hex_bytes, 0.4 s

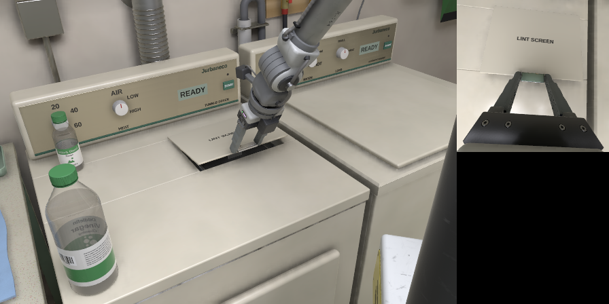R 19 455 788, -25 86 44, 87 0 48, 51. Camera 494, -2 52 86, 100 5 0

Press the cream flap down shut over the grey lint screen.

7607FF8F07F47E47F97B4
